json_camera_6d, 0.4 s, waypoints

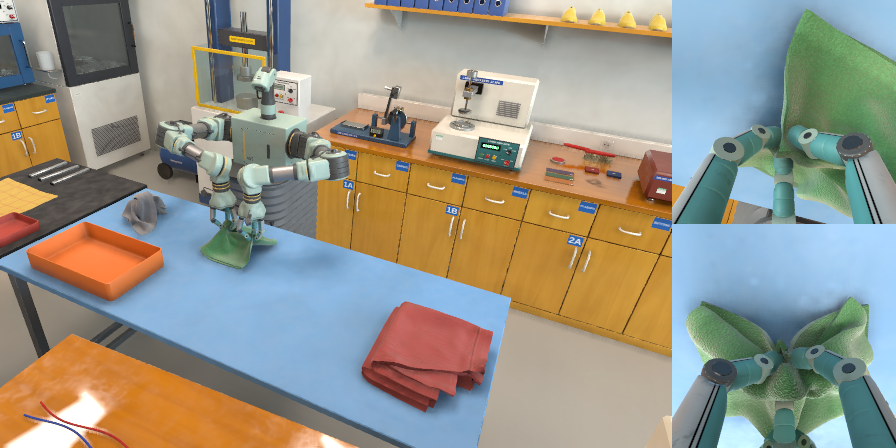R -403 10 1692, 0 88 47, 87 -23 44, 10, tips 0 -9 145, 12 7 146, -14 9 145. L -296 46 1642, -8 86 51, -86 20 -46, 6, tips 0 12 145, 7 -4 146, -11 -7 145. Base. Camera 940, 5 -87 -50
{"right": {"position": [-0.403, 0.010, 1.692], "rotation": [-0.495, -0.407, 0.768, 0.869, -0.228, 0.440], "gripper": 0.010, "thumb": [0.000, -0.009, 0.145], "index": [0.012, 0.007, 0.146], "middle": [-0.014, 0.009, 0.145]}, "left": {"position": [-0.296, 0.046, 1.642], "rotation": [0.496, 0.477, -0.725, -0.865, 0.198, -0.462], "gripper": 0.006, "thumb": [0.000, 0.012, 0.145], "index": [0.007, -0.004, 0.146], "middle": [-0.011, -0.007, 0.145]}, "base": [0.000, 0.000, 0.000]}

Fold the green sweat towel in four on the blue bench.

{"right": {"position": [-0.402, -0.042, 1.662], "rotation": [-0.495, -0.402, 0.770, 0.869, -0.235, 0.436], "gripper": 0.033, "thumb": [0.000, 0.020, 0.124], "index": [-0.025, -0.014, 0.111], "middle": [0.021, -0.012, 0.114]}, "left": {"position": [-0.297, -0.005, 1.611], "rotation": [0.495, 0.495, -0.714, -0.864, 0.193, -0.465], "gripper": 0.035, "thumb": [0.000, -0.016, 0.125], "index": [-0.031, 0.018, 0.108], "middle": [0.022, 0.013, 0.113]}, "base": [0.000, 0.000, 0.000]}
